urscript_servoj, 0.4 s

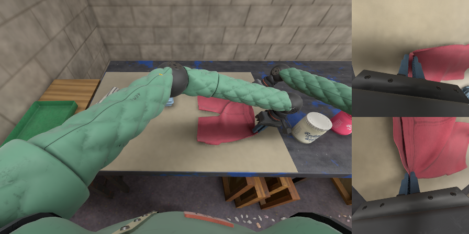R joints 59 60 -74 84 103 -67 15, 801 -443 853, 0 47 -88, 1 88 47, 3. L joints 77 -21 -106 69 82 -89 92, 572 -421 852, 0 24 -97, 1 97 24, 11. Torso joints 769. Base. Head 0 52. Camera 139 -9 1521, 62 0 -79, 0 -100 -1
servoj([1.0213, 1.0461, -1.2937, 1.4636, 1.7959, -1.1687, 0.2681]) # right
rq_move(248) # right
servoj([1.3358, -0.3626, -1.8505, 1.2039, 1.4310, -1.5523, 1.6101]) # left
rq_move(230) # left
set_torso([0.769])
set_base([0.000, 0.000, 0.0000])
set_head([-0.0008, 0.8994])

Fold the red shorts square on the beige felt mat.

servoj([1.0234, 1.0449, -1.2935, 1.4683, 1.7942, -1.1701, 0.2754]) # right
rq_move(213) # right
servoj([1.3384, -0.3524, -1.8480, 1.2191, 1.4307, -1.5539, 1.6141]) # left
rq_move(199) # left
set_base([0.000, 0.000, -0.0002])
